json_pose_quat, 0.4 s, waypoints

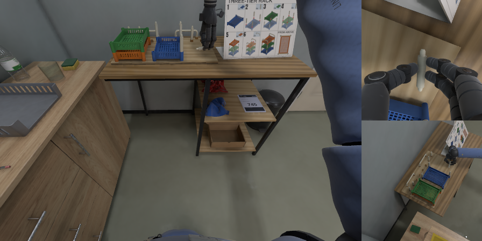R 1015 -190 69, 0 -1 -100, -96 -27 1, 12, tips 0 -18 176, 15 17 177, -15 17 178. Base. Camera 137 -7 379, 69 -3 -72, -5 -100 0
{"arm": {"position": [1.015, -0.190, 0.069], "rotation": [0.005, 0.796, -0.606, 0.001], "gripper": 0.012, "thumb": [0.000, -0.018, 0.176], "index": [0.015, 0.017, 0.177], "middle": [-0.015, 0.017, 0.178]}, "base": [0.000, 0.000, 0.000]}

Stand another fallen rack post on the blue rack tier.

{"arm": {"position": [0.929, -0.139, 0.146], "rotation": [-0.028, 0.857, -0.480, 0.185], "gripper": 0.000, "thumb": [0.000, -0.013, 0.174], "index": [0.015, 0.012, 0.176], "middle": [-0.015, 0.012, 0.176]}}
